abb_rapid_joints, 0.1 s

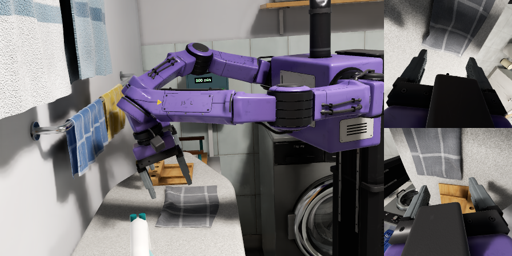R joints 109 10 63 65 -14 -104 -1, 534 -31 237, -28 8 -96, 94 -19 -29, 80. L joints 94 25 88 60 -29 -135 -15, 578 181 238, -28 4 -96, -94 19 28, 80. Torso joints 734. Base. Camera 803 1156 612, -28 -93 -23, -95 30 -7
T_ROB_R: MoveAbsJ [109.4,10.0,62.5,64.6,-14.1,-104.3,-0.7], vmax, fine, tool0;
T_ROB_R: g_MoveTo 80.0;
T_ROB_L: MoveAbsJ [94.0,24.7,87.9,59.6,-28.7,-134.7,-15.2], vmax, fine, tool0;
T_ROB_L: g_MoveTo 80.3;
Set_torso [734.0];
Set_base [0.0,0.0,0.0];

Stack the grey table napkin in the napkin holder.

T_ROB_R: MoveAbsJ [108.6,8.1,64.0,62.2,-17.7,-105.3,-9.6], vmax, fine, tool0;
T_ROB_L: MoveAbsJ [95.1,34.6,87.6,74.9,-31.2,-125.0,-5.6], vmax, fine, tool0;
